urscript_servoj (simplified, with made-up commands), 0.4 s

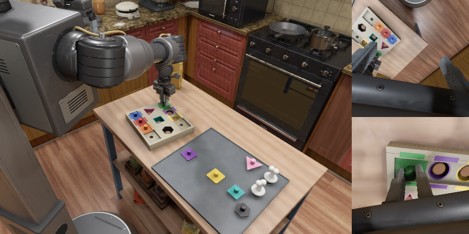R joints 74 8 -110 47 -63 3 -31, 609 -169 53, 0 0 -100, -27 -96 0, 19. L joints 136 5 -92 125 -61 37 -141, 315 15 490, 0 0 -100, 0 100 0, 110. Torso joints 913. Base. Camera -353 -615 832, 72 28 -64, 38 -92 2
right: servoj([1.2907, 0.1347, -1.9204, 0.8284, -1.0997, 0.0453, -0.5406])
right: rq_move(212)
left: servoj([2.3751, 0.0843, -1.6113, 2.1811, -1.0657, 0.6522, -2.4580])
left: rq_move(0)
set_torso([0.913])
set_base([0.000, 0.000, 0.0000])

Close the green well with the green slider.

right: servoj([1.2899, 0.1350, -1.9204, 0.8280, -1.0987, 0.0456, -0.5411])
right: rq_move(182)
left: servoj([2.3750, 0.0836, -1.6114, 2.1802, -1.0658, 0.6524, -2.4581])
set_base([0.000, 0.000, 0.0002])
